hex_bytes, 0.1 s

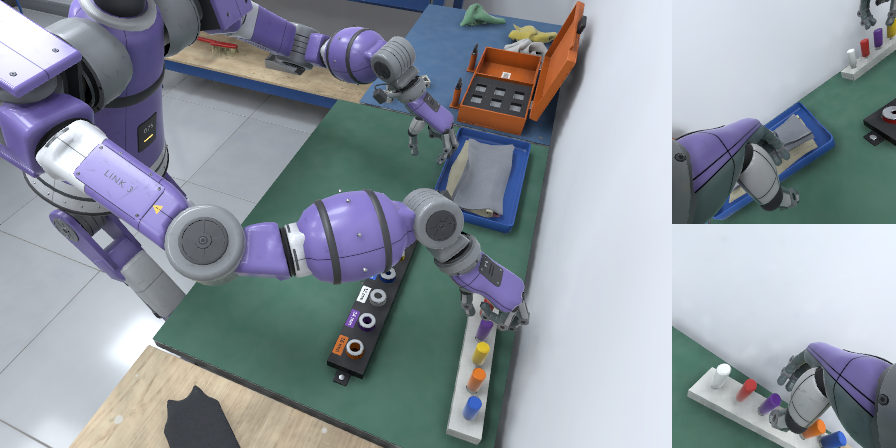R 239 634 397, 6 100 -3, 92 -6 -39, 35, tips 15 22 124, 24 72 125, 6 72 125, -10 40 66. L 205 649 823, 0 100 0, -92 0 39, 42, tips 15 -19 124, 23 -76 126, 6 -75 125, -10 -40 66. Base. Camera 731, 0 73 68, 100 0 0

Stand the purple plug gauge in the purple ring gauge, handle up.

7FF80B808800800800A29800800800800800800800800800800800800800800800800800800919800800800800800800800800800800800800800800800
